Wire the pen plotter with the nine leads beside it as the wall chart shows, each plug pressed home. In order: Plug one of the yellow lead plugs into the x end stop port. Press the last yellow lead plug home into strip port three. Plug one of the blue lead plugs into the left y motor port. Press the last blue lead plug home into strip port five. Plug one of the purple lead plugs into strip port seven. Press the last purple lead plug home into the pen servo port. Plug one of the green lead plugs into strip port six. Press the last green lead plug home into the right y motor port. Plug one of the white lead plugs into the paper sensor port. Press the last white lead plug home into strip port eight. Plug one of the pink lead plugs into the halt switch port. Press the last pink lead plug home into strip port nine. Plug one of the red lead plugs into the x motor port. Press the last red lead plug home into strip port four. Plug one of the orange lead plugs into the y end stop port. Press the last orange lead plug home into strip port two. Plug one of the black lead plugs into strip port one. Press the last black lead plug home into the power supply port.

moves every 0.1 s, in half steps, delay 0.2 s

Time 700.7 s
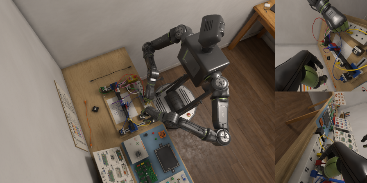C568 R527843372449583479533496406003t513535624i515561626m507545563r490543555l478542551e536824477 L521800327439574472541500409010t515471624i515435626m507456575r490460566l479461560e628773292

Ri503483494
hold
R500496500
R498494501
R499494502494502500500
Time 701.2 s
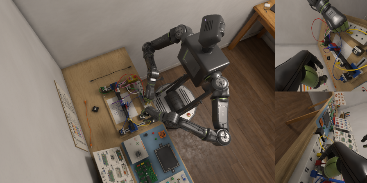C568 R527843372449583479533496406003t513534624i516560626m507545563r490543555l478542551e536824477 L521800327439574472541500409010t515471624i515435626m507456575r490460566l479461560e628773292

R501494504487502499500
R501496504489502499500
hold
R501498502498500501500
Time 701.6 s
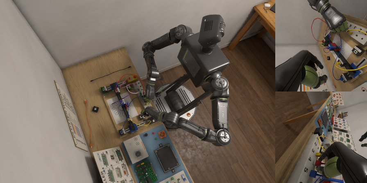C568 R527842372449583476532492406003t513534624i516560626m507545563r490543555l478542551e536825478 L521800327439574472541500409010t515471624i515435626m507456575r490460566l479461560e628773292

hold
hold
R503498503501496502500
R504498505501494504500
